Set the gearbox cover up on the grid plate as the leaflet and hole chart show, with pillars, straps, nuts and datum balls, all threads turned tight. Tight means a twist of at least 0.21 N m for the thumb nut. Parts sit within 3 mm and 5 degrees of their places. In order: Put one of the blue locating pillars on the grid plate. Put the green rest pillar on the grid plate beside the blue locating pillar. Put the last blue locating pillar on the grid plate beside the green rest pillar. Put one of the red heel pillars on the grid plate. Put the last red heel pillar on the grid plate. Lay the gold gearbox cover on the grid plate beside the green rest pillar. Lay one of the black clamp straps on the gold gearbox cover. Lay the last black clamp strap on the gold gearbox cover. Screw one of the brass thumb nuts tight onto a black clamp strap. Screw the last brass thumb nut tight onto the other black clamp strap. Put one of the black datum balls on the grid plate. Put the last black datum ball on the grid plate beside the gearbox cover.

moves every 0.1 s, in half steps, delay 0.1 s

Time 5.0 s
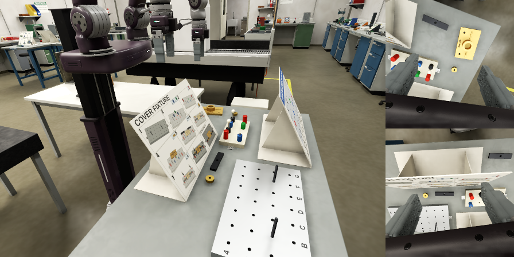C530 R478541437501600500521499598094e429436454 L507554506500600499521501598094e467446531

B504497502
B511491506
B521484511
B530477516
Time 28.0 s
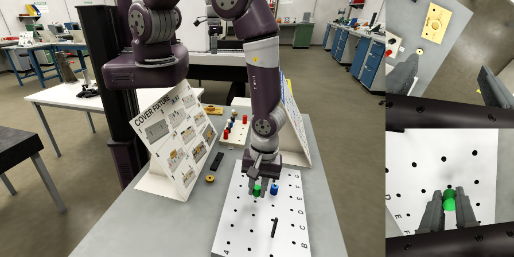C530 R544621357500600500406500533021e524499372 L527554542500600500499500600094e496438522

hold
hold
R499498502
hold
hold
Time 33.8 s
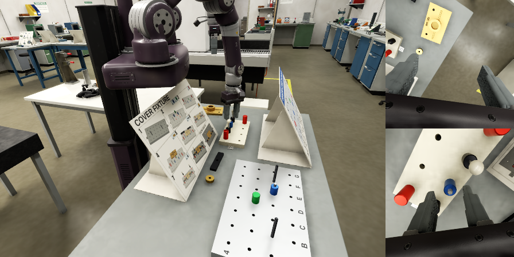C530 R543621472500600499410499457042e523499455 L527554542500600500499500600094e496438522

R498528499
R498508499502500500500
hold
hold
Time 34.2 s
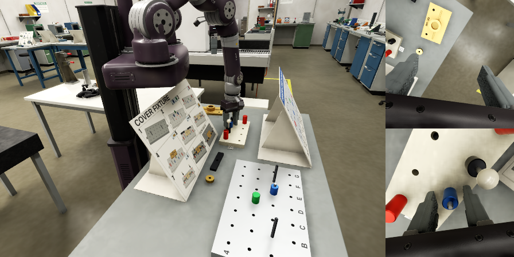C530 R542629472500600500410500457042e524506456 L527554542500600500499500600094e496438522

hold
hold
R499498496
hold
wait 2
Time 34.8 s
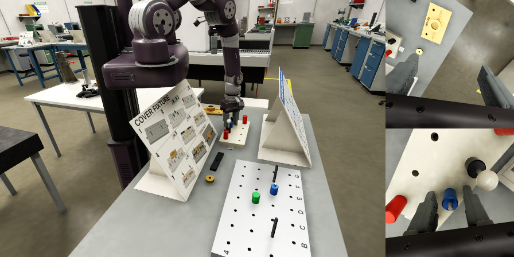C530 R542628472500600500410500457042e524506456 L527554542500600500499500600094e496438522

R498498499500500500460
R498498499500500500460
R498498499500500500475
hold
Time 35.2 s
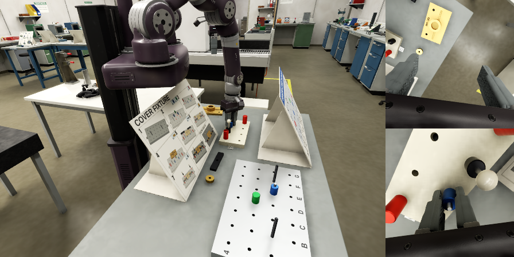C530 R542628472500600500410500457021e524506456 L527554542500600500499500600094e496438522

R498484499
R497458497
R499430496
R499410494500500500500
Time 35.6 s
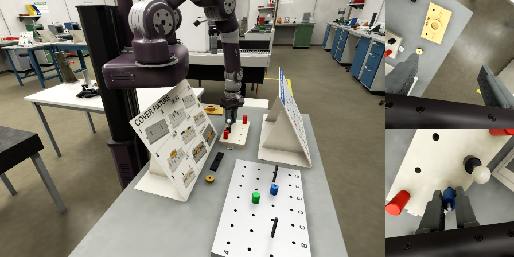C530 R542623472500600500410500457021e524502455 L527554542500600500499500600094e496438522

R499396488
R500392482
R499398469
R501404454
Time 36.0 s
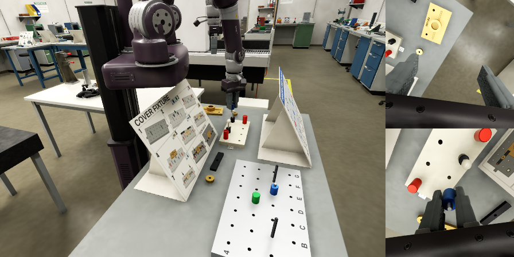C530 R542601469501600501410501457021e520483451 L527554542500600500499500600094e496438522

R502422434
R503448413
R504474398
R505490392
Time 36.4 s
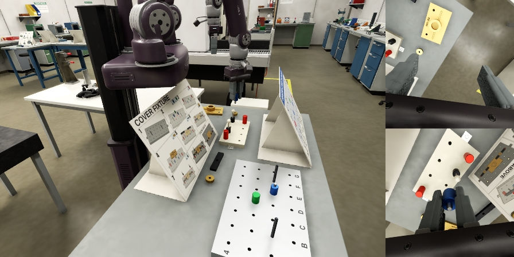C530 R544587454500600501410501457021e517468439 L527554542500600500499500600094e496438522

R504498390e505494435 Le500498500
R504500388
R502502388
R502502390
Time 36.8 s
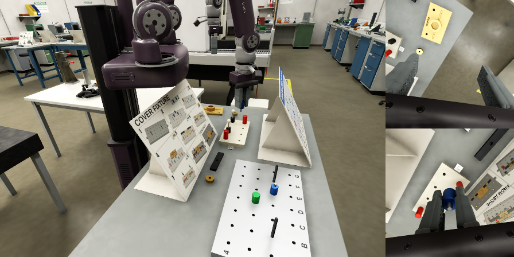C530 R545587431500600501410500457021e518466425 L527554542500600500499500600094e496438522

R505500392
R504500390498500500500
R504500390
R504502390
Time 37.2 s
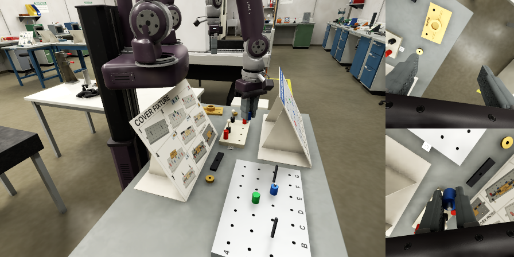C530 R547587408500600501410500457021e519465411 L527554542500600500499500600094e496438522

R506502387
R506500389
R504500390
R504502390
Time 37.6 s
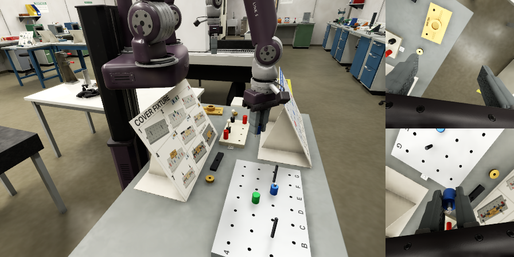C530 R549587385500600501410500457021e520467396 L527554542500600500499500600094e496438522

R504506390
R505514392
R506526396
R505542400
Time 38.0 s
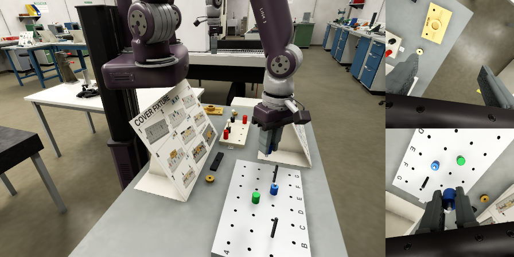C530 R550590362500600501410500457021e520472382 L527554542500600500499500600094e496438522

R503560413
R503576427
R501586444
R499592463
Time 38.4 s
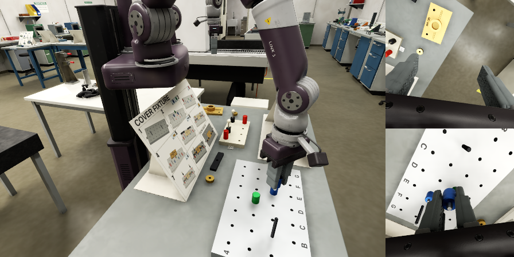C530 R551604345499600501410500457021e522486370 L527554542500600500499500600094e496438522

R499584480
R498566492
R498538499
R497516503
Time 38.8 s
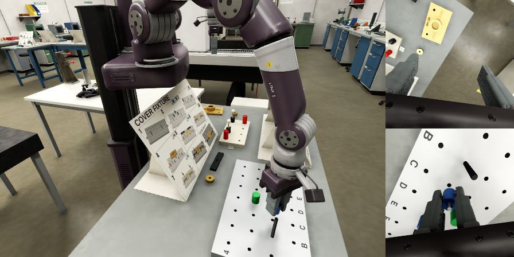C530 R552620341499600500410500457021e524502365 L527554541500600500499500600094e496438522

hold
R498498500
hold
R500500500
R500506502
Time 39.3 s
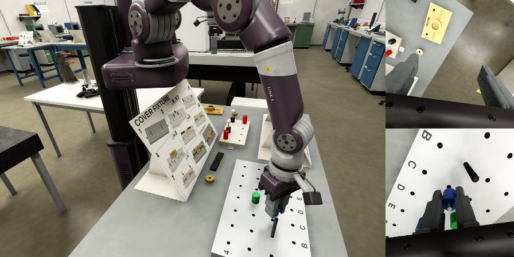C530 R551621341500600500410500457021e524504364 L527554542500600500499500600094e496438522

R499508504
R499508502
R498508500
R498508500
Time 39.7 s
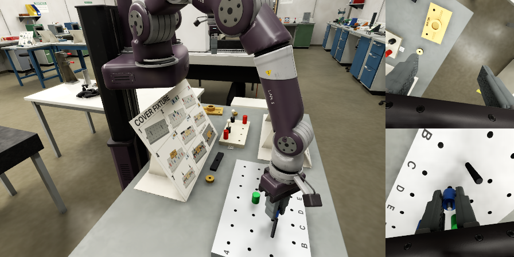C530 R552623341500600500410500457021e525506365 L527554542500600500499500600094e496438522

R498510500
R499510502
R498508500
R498508500
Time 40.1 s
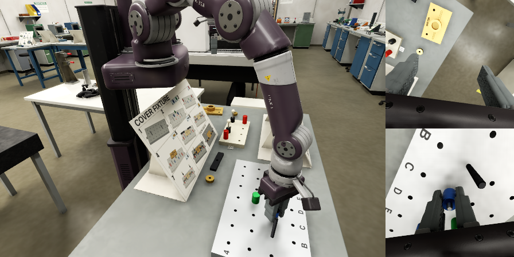C530 R552626341500600500410500457021e525508364 L527554542500600500499500600094e496438522

R498508500
R498508500
R498506500
hold
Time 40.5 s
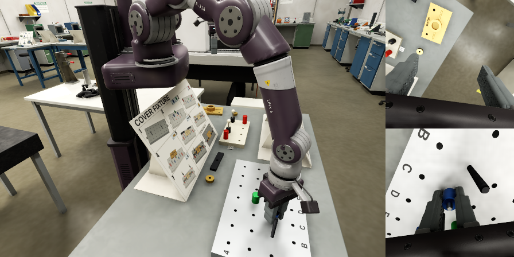C530 R552628341500600500410500457021e525510364 L527554542500600500499500600094e496438522

hold
hold
R498500500500500500521
hold
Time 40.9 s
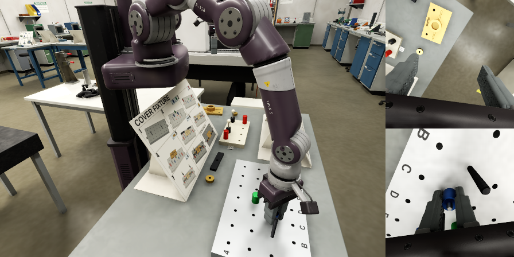C530 R552628341500600500410500457025e525511364 L527554542500600500499500600094e496438522

hold
hold
R499488502
R499462502
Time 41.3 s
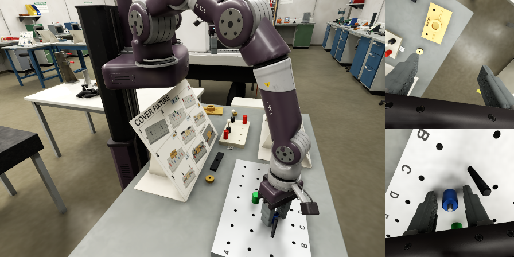C530 R552629341500600500410500457042e525511364 L527554542500600500499500600094e496438522

R499434502
R498410507
R496398515502502500500
R495394530502508500500
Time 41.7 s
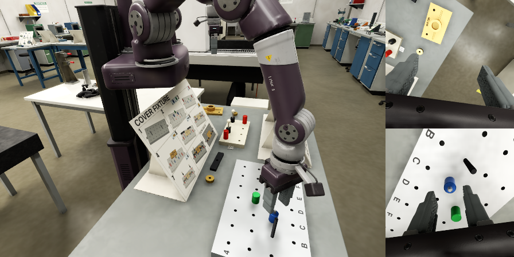C530 R552614342500600500410500457042e524499365 L527554541500600500499500600094e496438522

R491406549500512502500
R489426573500514502500
R485448592502516501500
R484470605502516501500
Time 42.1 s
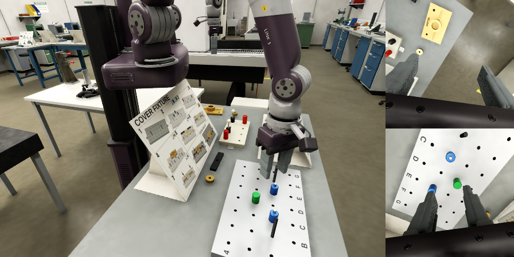C530 R550596354501600499406500466042e521480374 L527554542500600500499500600094e496438522

R483486609502516501500
R481492610502516501500
R482494611502518500500
R486494611500516500500
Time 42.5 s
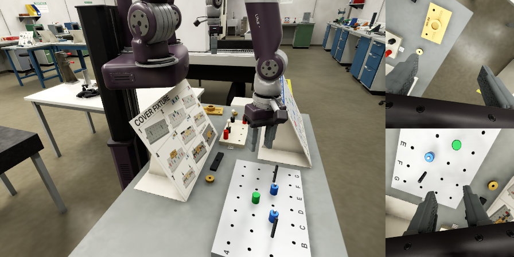C530 R547593377500600500403500477042e521472387 L527554542500600500499500600094e496438522

R490492610502516500500
R492492611502516501500
R498492610502516500500
R500494611502516500500
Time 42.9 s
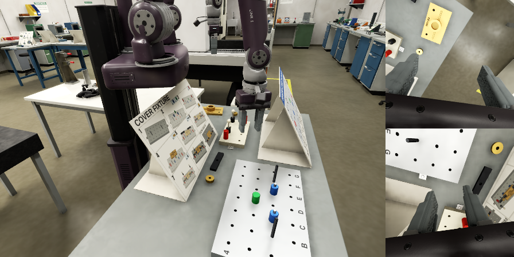C530 R545592400500600499401500489042e522469402 L527554542500600500499500600094e496438522

R504494610502516500500
R510492609502516501500
R514492608502516501500
R518492609504516499500
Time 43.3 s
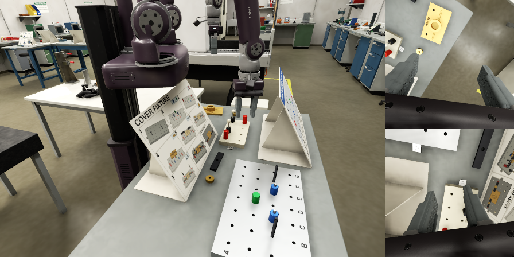C530 R547590423500600499400500501042e522468418 L527554542500600500499500600094e496438522

R523494610504516499500
R526492607502516500500
R528494606502518500500
R530494606502518500500
